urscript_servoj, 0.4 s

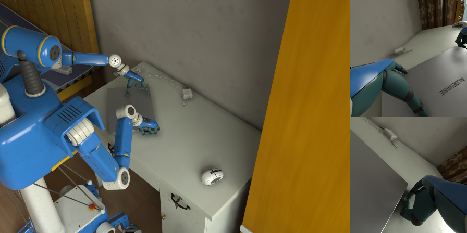R joints 8 19 -30 118 -15 -101 66, 477 -171 -4, 2 -1 -100, 81 -58 2, 3, tips 18 33 106, 18 58 108, 7 45 63. L joints 52 44 -61 74 101 -43 -11, 619 80 26, -25 -34 -91, -77 63 -3, 73, tips 17 14 121, 15 -104 124, 6 -44 75. Torso joints 542. Base. Camera -416 -1240 1523, 50 50 -71, 70 -71 -1
servoj([0.1450, 0.3338, -0.5322, 2.0604, -0.2684, -1.7583, 1.1448]) # right
rq_move(247) # right
set_thumb([0.018, 0.033, 0.106]) # right
set_index([0.018, 0.058, 0.108]) # right
set_middle([0.007, 0.045, 0.063]) # right
servoj([0.9143, 0.7699, -1.0656, 1.2908, 1.7642, -0.7437, -0.1851]) # left
rq_move(61) # left
set_thumb([0.017, 0.014, 0.121]) # left
set_index([0.015, -0.104, 0.124]) # left
set_middle([0.006, -0.044, 0.075]) # left
set_torso([0.542])
set_base([0.000, 0.000, 0.0000])

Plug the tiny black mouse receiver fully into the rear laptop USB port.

servoj([0.1554, 0.3313, -0.5252, 2.0642, -0.2619, -1.7740, 1.1343]) # right
rq_move(254) # right
set_thumb([0.019, 0.036, 0.104]) # right
set_index([0.019, 0.054, 0.106]) # right
servoj([0.9075, 0.7538, -1.0765, 1.2622, 1.7651, -0.7556, -0.1994]) # left
rq_move(100) # left
set_thumb([0.012, 0.006, 0.123]) # left
set_index([0.014, -0.090, 0.127]) # left
set_torso([0.541])
